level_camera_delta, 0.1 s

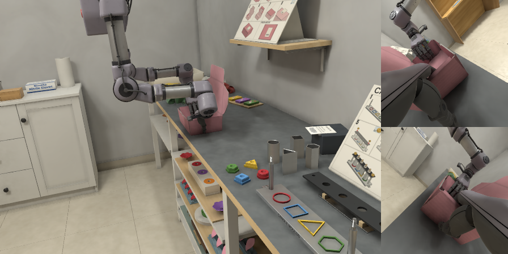R 19 497 1369, 10 95 29, -25 -26 93, 7, tips 16 41 123, 22 63 125, 5 63 125, -12 64 122, -32 67 111. L -26 502 1608, 11 99 0, -17 2 99, 96, tips 15 12 123, 25 -99 126, 5 -104 126, -16 -106 122, -39 -101 104. Base. Camera 1318, -3 33 94, 100 8 0

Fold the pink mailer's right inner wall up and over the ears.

R498496506492501498493t504526488i500497500m500496500r500495500l500497500 L497506503503500500499t500500500i499508502m500499500r500501500l500499500 B500500500
